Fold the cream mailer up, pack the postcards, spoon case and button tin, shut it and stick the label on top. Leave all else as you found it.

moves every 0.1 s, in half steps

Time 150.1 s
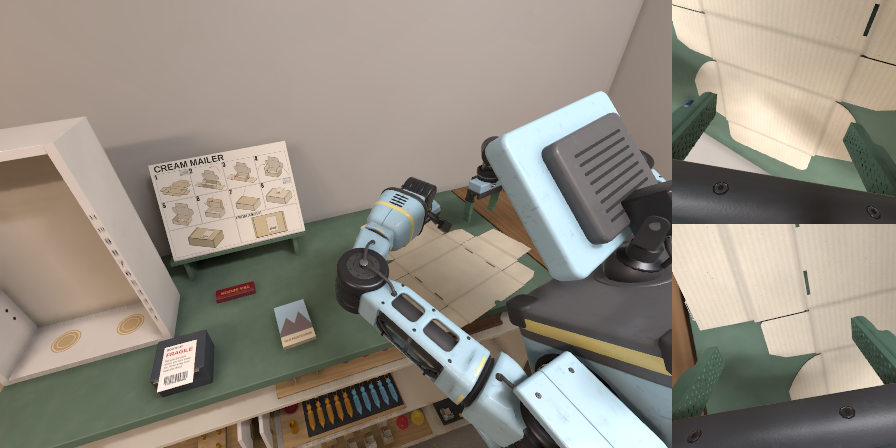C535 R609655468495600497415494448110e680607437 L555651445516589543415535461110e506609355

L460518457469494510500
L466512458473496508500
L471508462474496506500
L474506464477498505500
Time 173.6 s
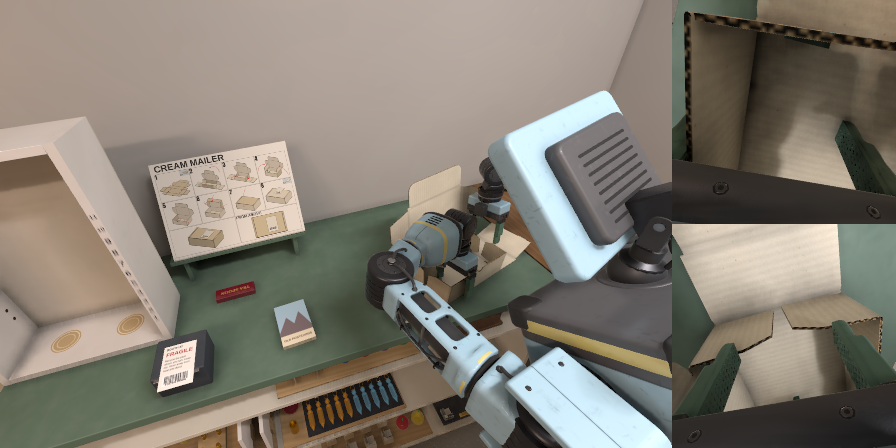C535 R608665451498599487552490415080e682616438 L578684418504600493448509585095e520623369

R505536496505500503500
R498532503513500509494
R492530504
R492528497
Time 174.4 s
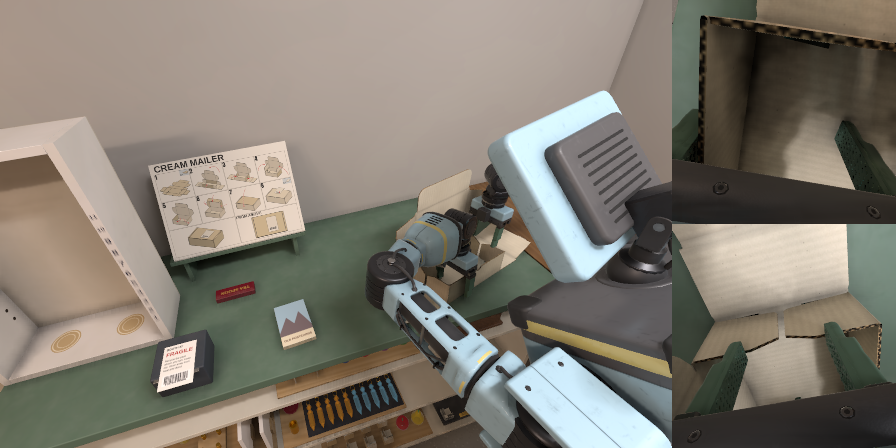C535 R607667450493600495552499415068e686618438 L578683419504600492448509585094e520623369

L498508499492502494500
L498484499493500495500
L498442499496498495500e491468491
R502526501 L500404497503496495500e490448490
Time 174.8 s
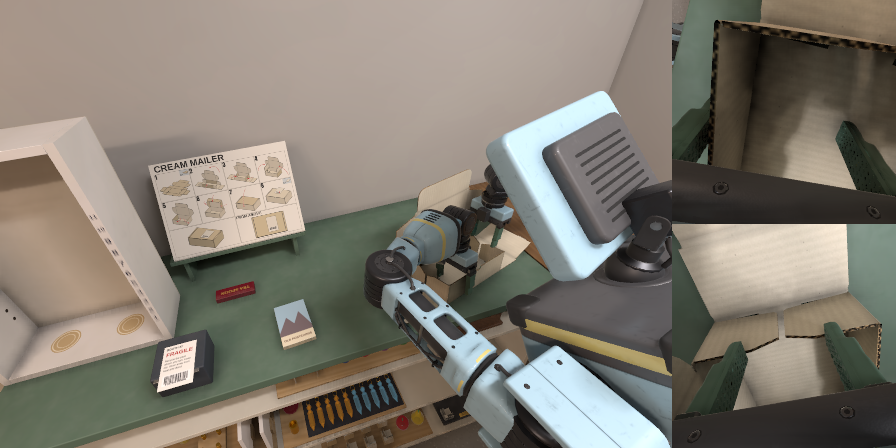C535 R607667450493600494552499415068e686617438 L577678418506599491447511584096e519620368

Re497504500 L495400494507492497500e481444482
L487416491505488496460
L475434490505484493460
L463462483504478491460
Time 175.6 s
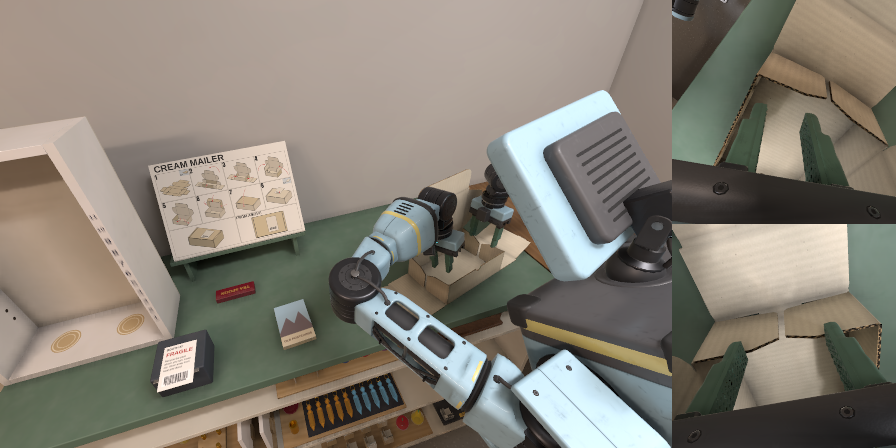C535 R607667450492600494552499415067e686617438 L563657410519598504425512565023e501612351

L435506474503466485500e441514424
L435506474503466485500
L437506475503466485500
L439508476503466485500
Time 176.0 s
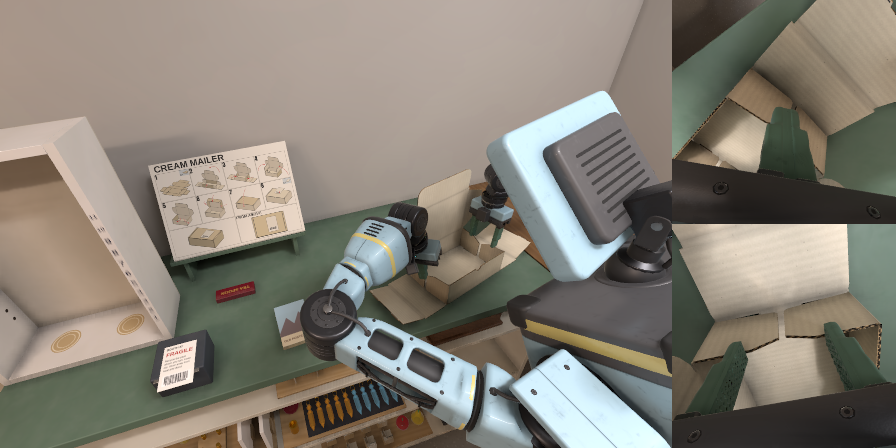C535 R607667450493600495552499415067e686617438 L550658405527596512414518547000e489616335

L442510478502466484500
L445514481497466483500
L450520484496468482500
L455524488494470481500
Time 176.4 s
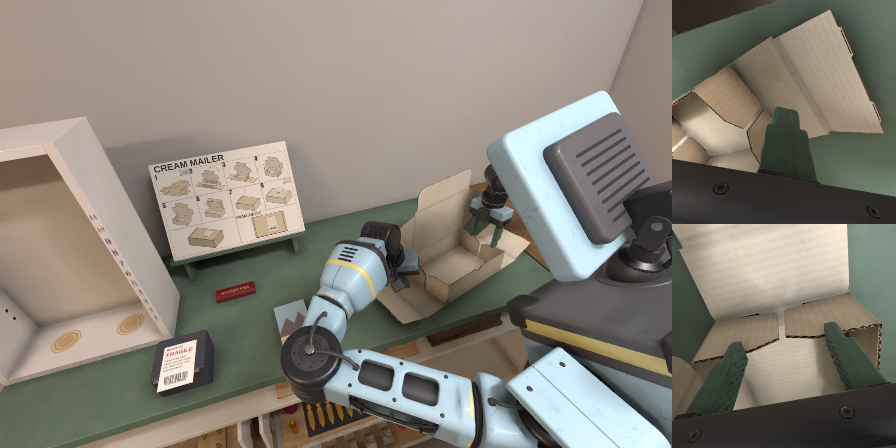C535 R607667450493600495552499415067e686617438 L537660400535591520407531521000e483621320

L459526488492470480500e488516452
L461526489492470480500e491514457
L460526491492470480500e491518454
L460526491493470478500e495516459
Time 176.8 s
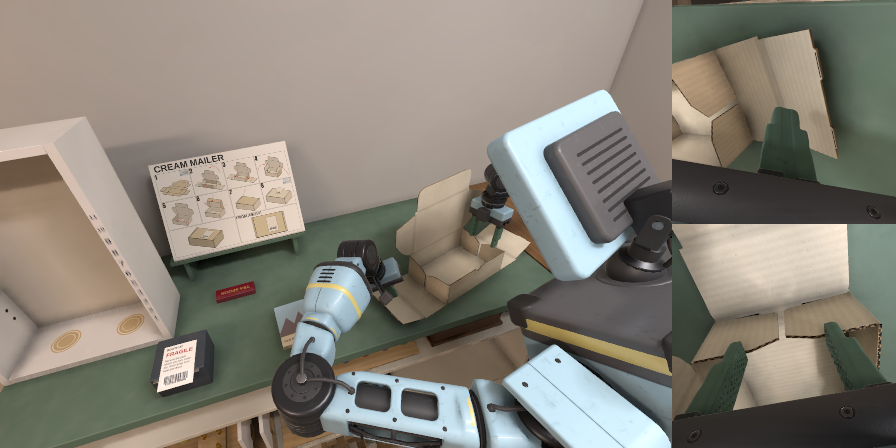C535 R607667450492600495552499415067e686617438 L528666397544586525411546499000e481625310

L461528489492470480500
L461528492492468480500
L470538494491470479500
L478542497491470479500
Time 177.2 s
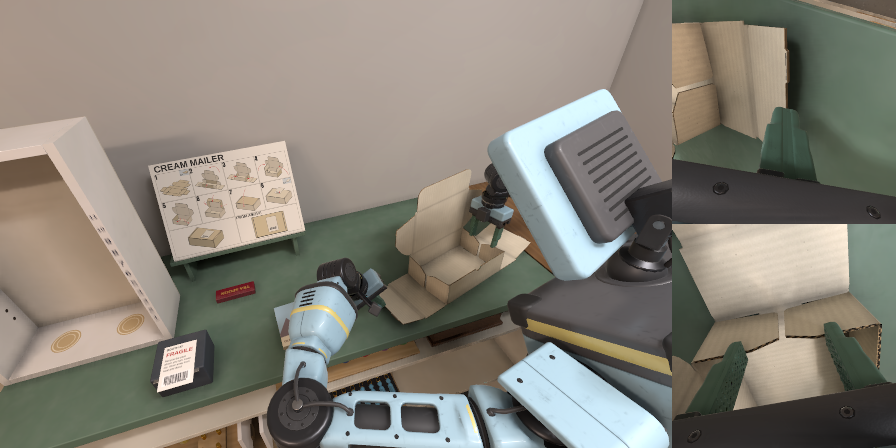C535 R607667450493600495552499415067e686616438 L520672395551580530422558476000e480628302

L493554503489472480500
L505560506491476481500
L508542506494486488500
hold
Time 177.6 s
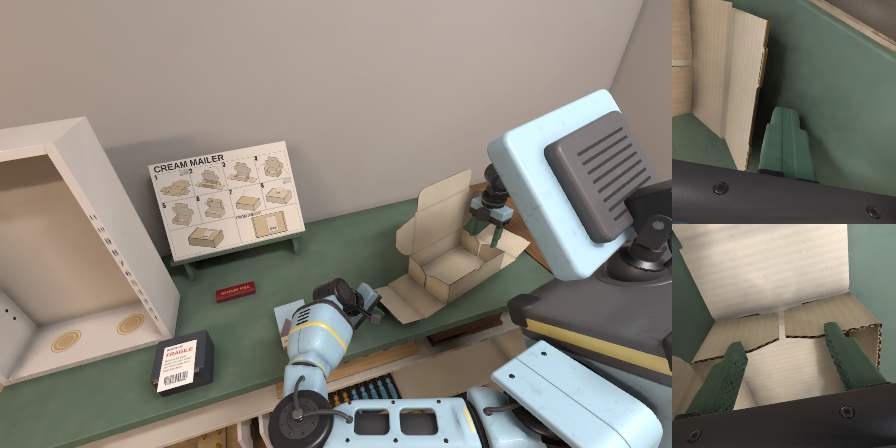C535 R607667450493600495552499415067e686616438 L520682396555576534435565461000e480633300

hold
hold
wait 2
L498502506
hold
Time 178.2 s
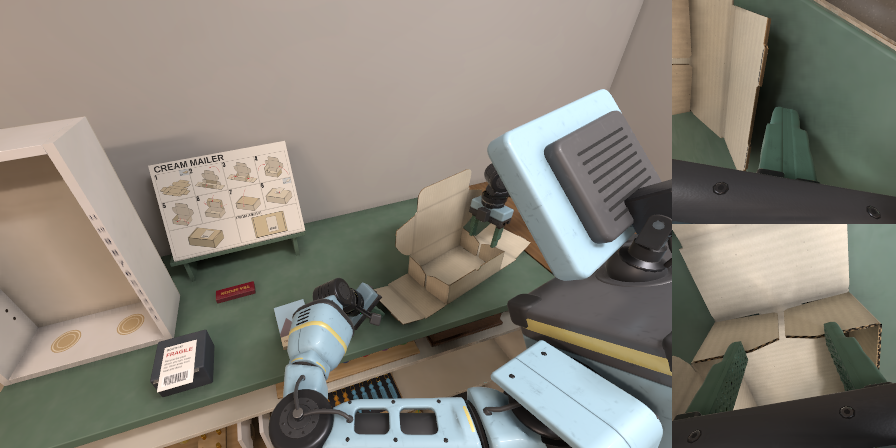C535 R607667450493600495552499415067e686616438 L520682396556576534435565460000e480633301

hold
hold
L514504515501500498500
L528500527503500495500
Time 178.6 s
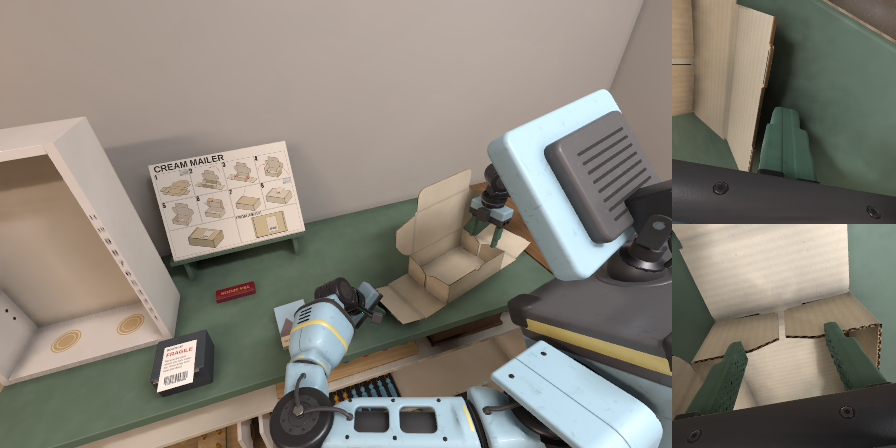C535 R607667450493600495552499415067e686616438 L522683398556575535436566461000e481633302

L530478526503500495500
L525454520503498495520e499486512
L520450517503498495500e499482509
L518456516502500494539e499486509
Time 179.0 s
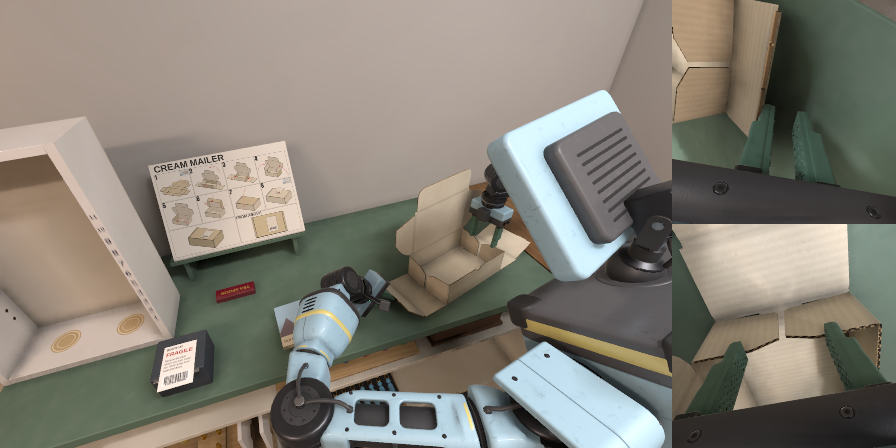C535 R607667450493600495552499415068e686617438 L527674402559572537439569462025e481632305

L522458518502502494500e499486512
L528456520503500495532e502488518
L538456527503500495500
L546464532505500493522
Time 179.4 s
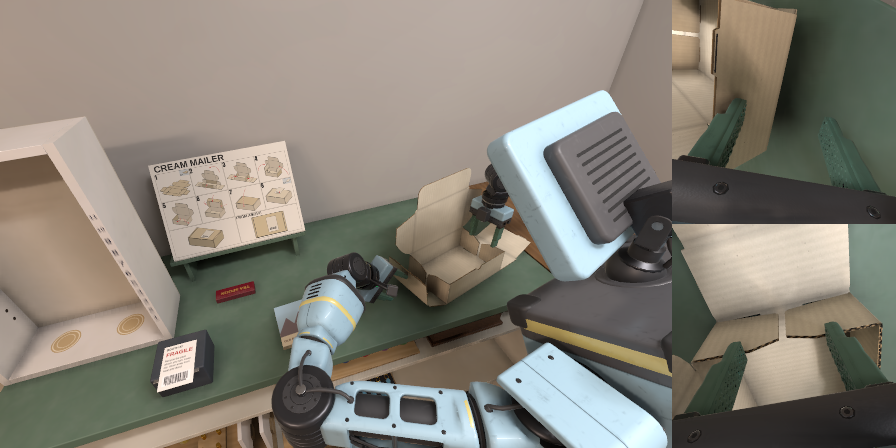C535 R607667450492600495552500415067e686616438 L534664406562569538441573464071e481629309

L557474540506500492500
L565484543506500492500
L573492549502500497500e515494565
L575498550498500503492e520482573
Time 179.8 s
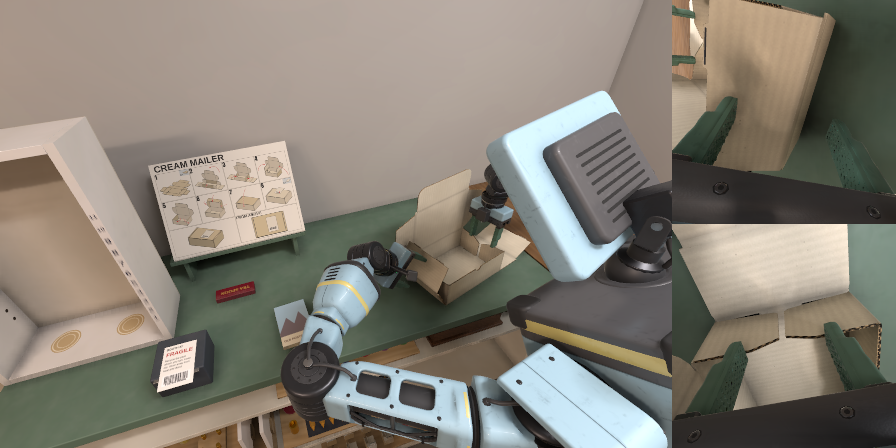C535 R607667450493600495552499415067e686617438 L548661415564566540444576466078e483629319

L568508546495500511500e524478573
R502526501 L559522542493500520493e530476575
L542538535493500527500e532472569
L526548526494500533493
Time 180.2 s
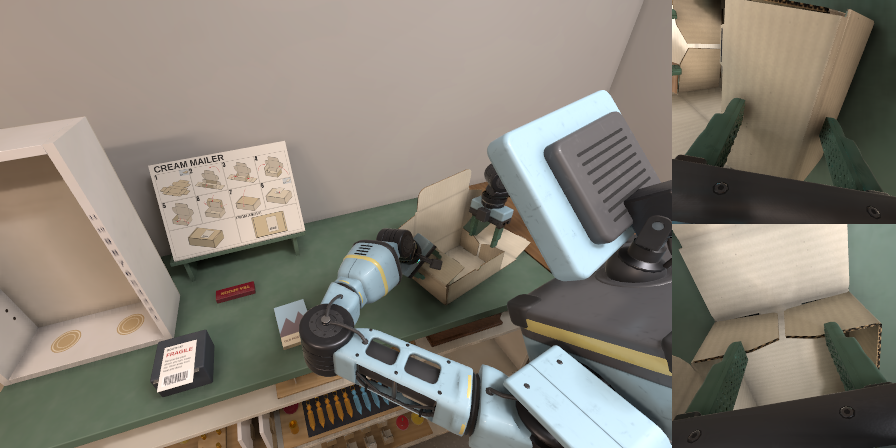C535 R607667450492600495552499415067e686617438 L559665422555575538435567463066e489623335

L510544517496498537500
L502538511496498537491
L498530506496496537500
L500528507497496535491
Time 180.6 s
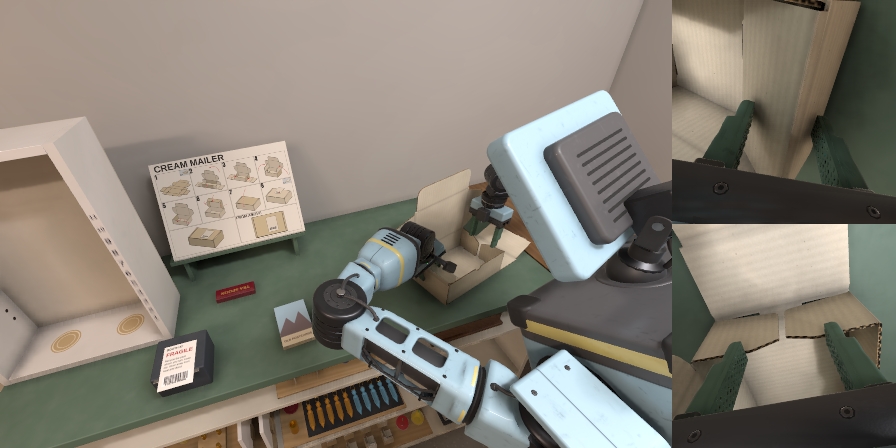C535 R607667450493600495552500415068e686617438 L560672424528589536420543458045e495616344

L495526504496496534500
L497524505497494532490e533470536
L493522503497492532500
L496520502498494533490
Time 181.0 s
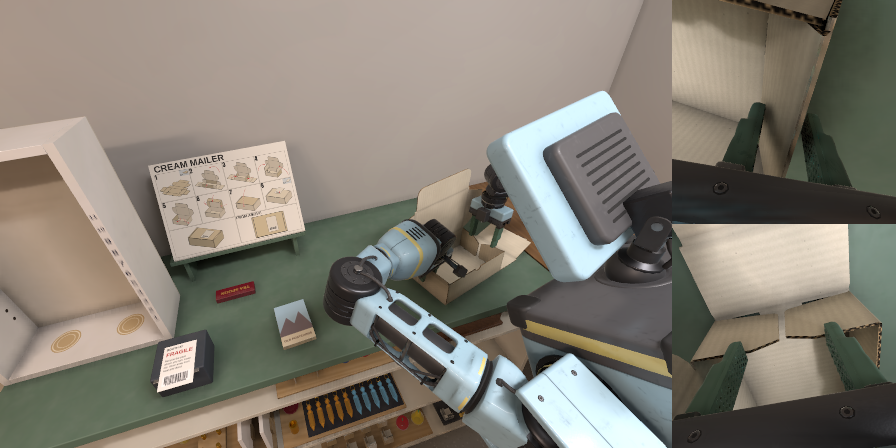C535 R607667450493600495552500415068e686617438 L558675423507593535414523454033e501609351

L493518500497492535500
L493520500497490532490
L483526496497488532490
L480530493496490529500e538488529
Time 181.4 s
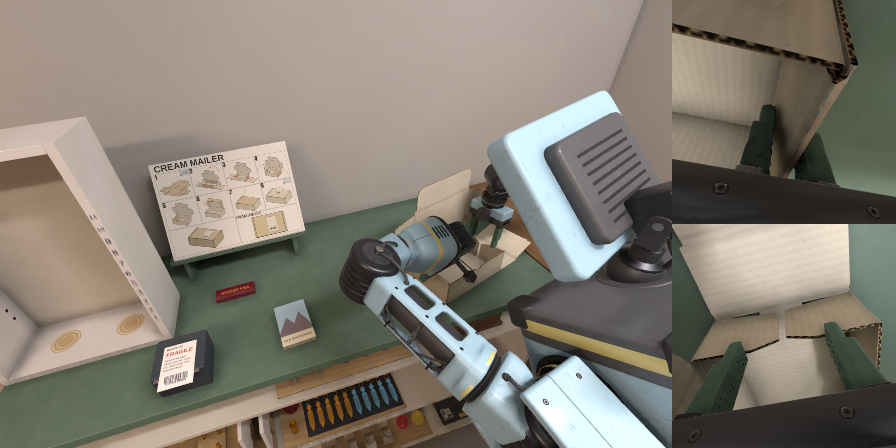C535 R607667450492600495552500415068e686617438 L557678422478591534415499447016e510605358

L482528494496492519497e523496519
hold
hold
hold
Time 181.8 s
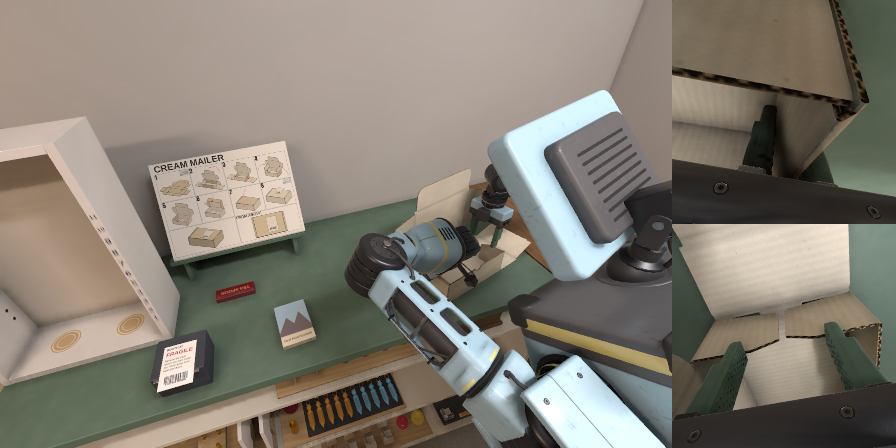C535 R607667450492600495552500415068e686617438 L555680422472590533417494445015e513604360

L491508499496500502497
hold
L493506500497498500497
L493512500497498500497
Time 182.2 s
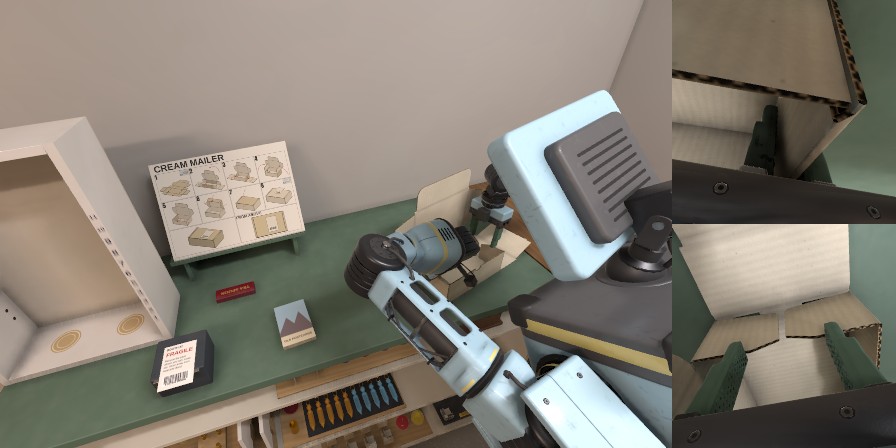C535 R607667450492600495552500415068e686617438 L555680422472590533416495445013e512604360

L491522499496498502497
L491534499496498502497
L492542497
L491544496
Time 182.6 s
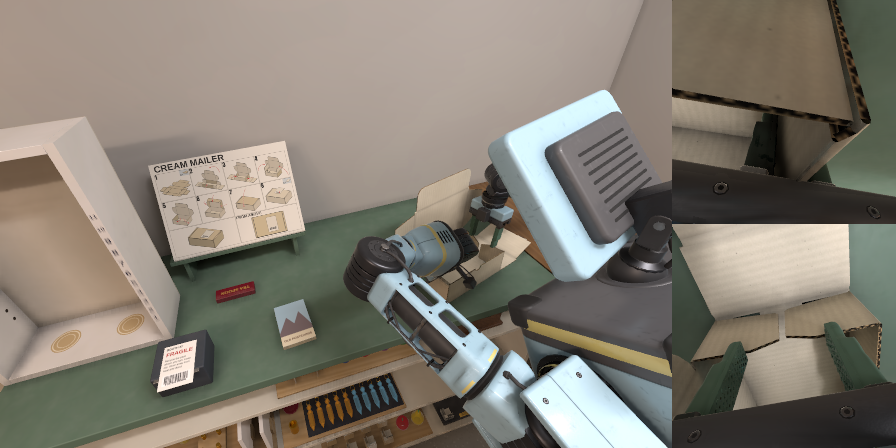C535 R607667450492600495552500415068e686617438 L555682422474590534416496446013e512606360

L487548494
L485550494
L482552494
L482552494
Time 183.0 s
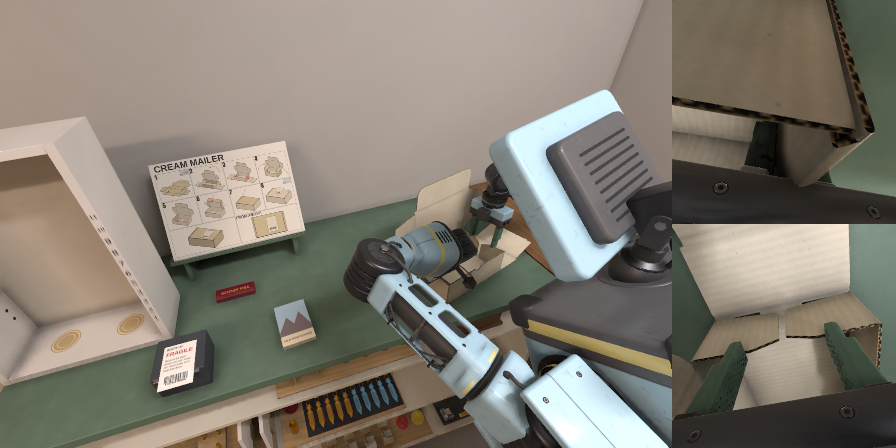C535 R607667450492600495552500415068e686617438 L556683422475591532416496445013e512607360

L482552494
L483552496
L488552499500500507497
L490538500e512506511
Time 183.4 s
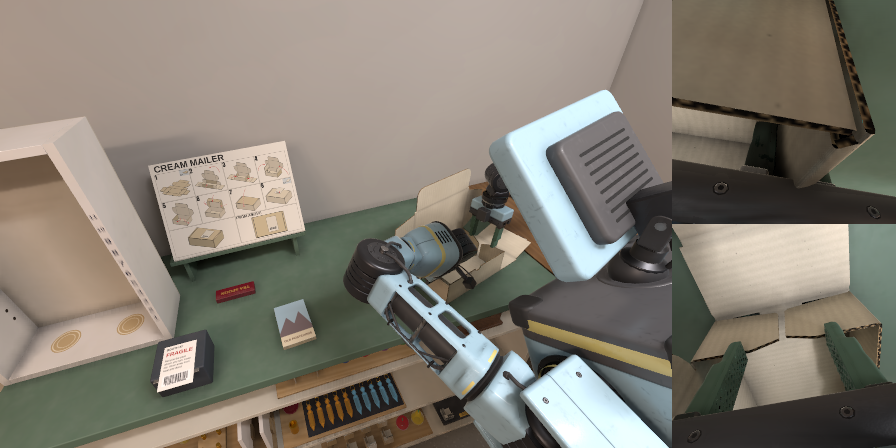C535 R607667450492600495552500415068e686617438 L556683422475591532416496445013e512607360

L490514500e508498506
L490504500e505498503
Le507498505
hold
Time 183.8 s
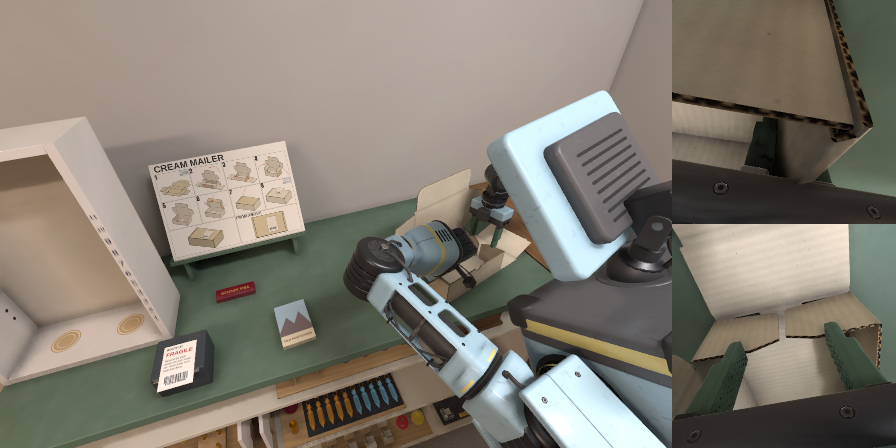C535 R607667450492600495552500415068e686617438 L556682422475592531416496445013e512606360

L492506501
hold
L490514503
L488524506501500508500
L485534507
L482542504
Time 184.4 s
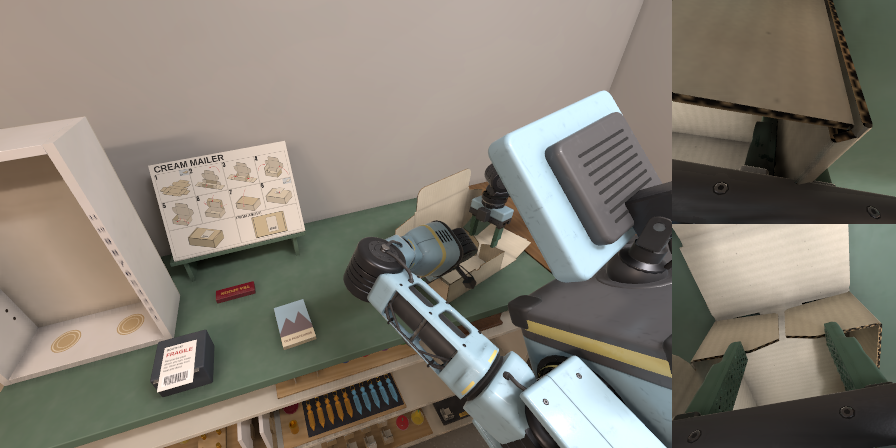C535 R607667450492600495552500415068e686617438 L556682422475591532416496446013e512606360

L479546502
L478550499
L478552499
hold
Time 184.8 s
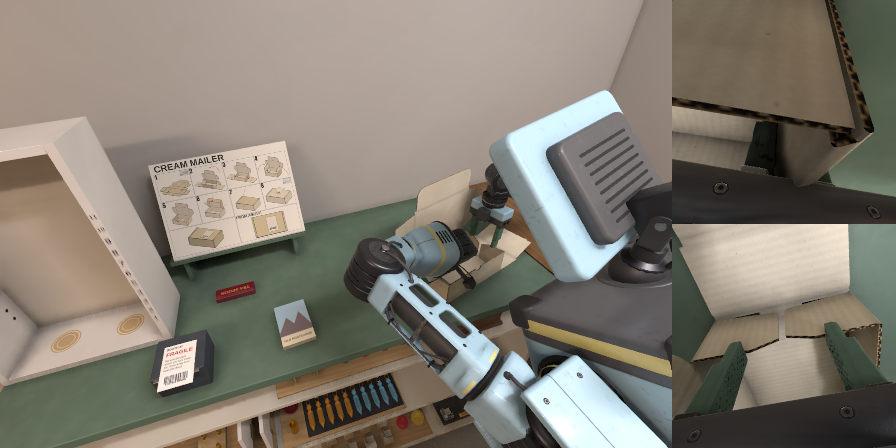C535 R607667450492600495552500415068e686617438 L555683422474591532416496446013e512607360

L482552502
L485552504
L488538506
L488516506
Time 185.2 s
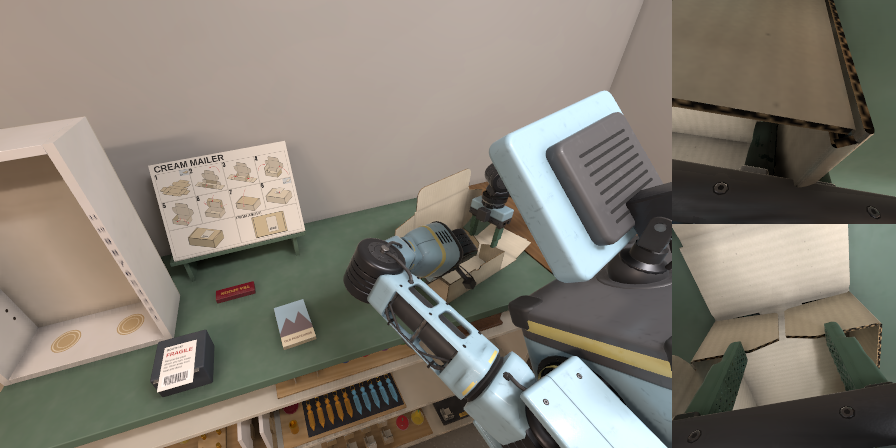C535 R607667450492600495552500415068e686617438 L555683422475591532416496446013e512607360

L488506506e509490504
L488504506e509490504
Le507496505
hold
